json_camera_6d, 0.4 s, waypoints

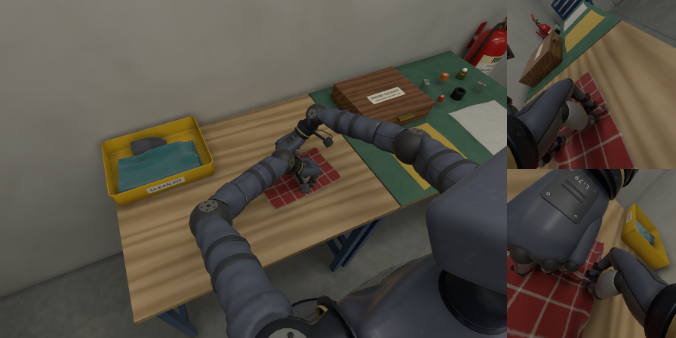R 124 -17 1073, 1 59 81, -90 36 -25, 1, tips 15 32 125, 23 47 125, 7 48 125, -9 40 59, -21 39 54. L 193 56 1018, 4 57 82, -89 39 -22, 0, tips 14 -31 125, 23 -46 124, 7 -46 125, -10 -43 56, -22 -42 51. Base. Camera 875, -1 -59 -81
{"right": {"position": [0.124, -0.017, 1.073], "rotation": [0.439, 0.726, -0.529, -0.898, 0.359, -0.254], "gripper": 0.001, "thumb": [0.015, 0.032, 0.125], "index": [0.023, 0.047, 0.125], "middle": [0.007, 0.048, 0.125], "ring": [-0.009, 0.040, 0.059], "little": [-0.021, 0.039, 0.054]}, "left": {"position": [0.193, 0.056, 1.018], "rotation": [0.445, 0.726, -0.524, -0.894, 0.387, -0.223], "gripper": 0.000, "thumb": [0.014, -0.031, 0.125], "index": [0.023, -0.046, 0.124], "middle": [0.007, -0.046, 0.125], "ring": [-0.010, -0.043, 0.056], "little": [-0.022, -0.042, 0.051]}, "base": [0.000, 0.000, 0.000]}

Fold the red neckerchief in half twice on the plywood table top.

{"right": {"position": [0.126, -0.021, 1.070], "rotation": [0.448, 0.717, -0.534, -0.894, 0.365, -0.260], "gripper": 0.000, "thumb": [0.016, 0.051, 0.119], "index": [0.021, 0.041, 0.122], "middle": [0.006, 0.041, 0.122], "ring": [-0.010, 0.041, 0.056], "little": [-0.021, 0.040, 0.052]}, "left": {"position": [0.195, 0.053, 1.015], "rotation": [0.445, 0.721, -0.532, -0.894, 0.387, -0.225], "gripper": 0.000, "thumb": [0.017, -0.049, 0.119], "index": [0.022, -0.041, 0.123], "middle": [0.005, -0.040, 0.122], "ring": [-0.010, -0.043, 0.056], "little": [-0.021, -0.041, 0.052]}, "base": [0.000, 0.000, 0.000]}
